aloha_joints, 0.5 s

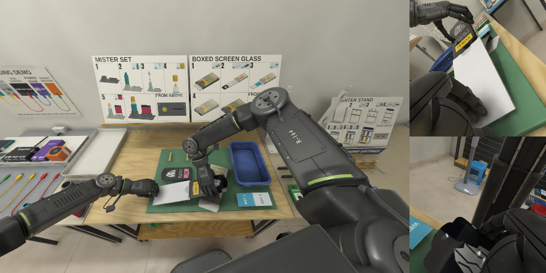R joints 94 20 -130 92 127 -80 -103, 370 -147 109, -7 -38 -92, -97 24 -3, 74, tips 13 -4 105, 18 83 105, 3 81 105, -11 82 102, -24 78 90. L joints 59 47 -96 84 135 -43 -95, 444 124 27, -2 -26 -97, 8 96 -26, 14, tips 13 -26 104, 18 -52 106, 3 -53 105, -11 -54 102, -23 -55 92. Torso joints 768. Base. Camera 131 -24 661, 67 -22 -71, -31 -95 0
[1.031, 0.812, -1.675, 1.460, 2.350, -0.744, -1.656, 0.17, 0.013, -0.026, 0.104, 0.018, -0.052, 0.106, 0.003, -0.053, 0.105, -0.011, -0.054, 0.102, -0.023, -0.055, 0.092, 1.642, 0.352, -2.270, 1.599, 2.209, -1.396, -1.805, 0.91, 0.013, -0.004, 0.105, 0.018, 0.083, 0.105, 0.003, 0.081, 0.105, -0.011, 0.082, 0.102, -0.024, 0.078, 0.090, 0.768, 0.000, 0.000, 0.000]

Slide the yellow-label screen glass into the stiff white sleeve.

[1.027, 0.808, -1.676, 1.455, 2.349, -0.741, -1.659, 0.19, 0.013, -0.026, 0.104, 0.018, -0.055, 0.106, 0.003, -0.053, 0.105, -0.011, -0.053, 0.102, -0.023, -0.055, 0.092, 1.601, 0.269, -2.256, 1.508, 2.235, -1.386, -1.817, 0.73, 0.013, 0.002, 0.106, 0.018, 0.078, 0.106, 0.003, 0.081, 0.105, -0.010, 0.081, 0.102, -0.024, 0.078, 0.090, 0.769, 0.000, 0.000, 0.000]
